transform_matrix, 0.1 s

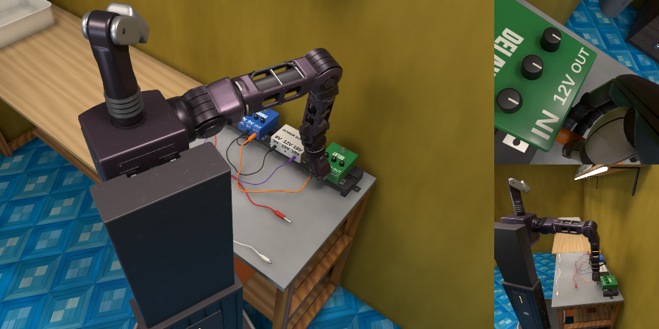R 99 -555 67, 45 -2 -89, -87 -22 -44, 7, tips 8 31 104, 21 50 105, 6 52 105, -9 36 47, -18 35 43. Base. Camera -618 123 1136, 59 -34 -73, -50 -87 0
matrix: 0.185 -0.873 0.452 0.099 -0.976 -0.215 -0.015 -0.555 0.111 -0.438 -0.892 0.067; gripper: 0.007; thumb: 0.008 0.031 0.104; index: 0.021 0.050 0.105; middle: 0.006 0.052 0.105; ring: -0.009 0.036 0.047; little: -0.018 0.035 0.043
base: 0.000 0.000 0.000

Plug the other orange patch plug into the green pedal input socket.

matrix: 0.190 -0.869 0.458 0.099 -0.975 -0.222 -0.017 -0.552 0.116 -0.443 -0.889 0.066; gripper: 0.000; thumb: 0.019 0.071 0.079; index: 0.016 0.029 0.095; middle: 0.004 0.033 0.095
base: 0.000 0.000 0.001
